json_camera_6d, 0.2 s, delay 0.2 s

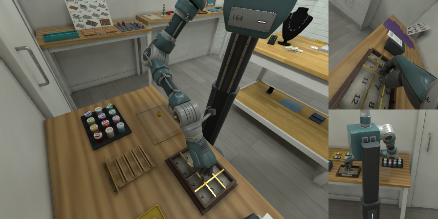R 140 213 564, 0 75 66, 52 57 -64, 0, tips 14 40 124, 24 54 126, 6 55 125, -10 40 61, -20 38 55. Base. Camera 586, 4 -72 -69
{"arm": {"position": [0.140, 0.213, 0.564], "rotation": [0.854, -0.344, 0.390, 0.519, 0.569, -0.638], "gripper": 0.000, "thumb": [0.014, 0.040, 0.124], "index": [0.024, 0.054, 0.126], "middle": [0.006, 0.055, 0.125], "ring": [-0.010, 0.040, 0.061], "little": [-0.020, 0.038, 0.055]}, "base": [0.000, 0.000, 0.000]}

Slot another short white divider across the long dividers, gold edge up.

{"arm": {"position": [0.139, 0.214, 0.566], "rotation": [0.854, -0.345, 0.389, 0.520, 0.561, -0.644], "gripper": 0.000, "thumb": [0.017, 0.053, 0.119], "index": [0.022, 0.047, 0.123], "middle": [0.006, 0.049, 0.123], "ring": [-0.010, 0.040, 0.061], "little": [-0.020, 0.038, 0.055]}, "base": [0.000, 0.000, 0.000]}
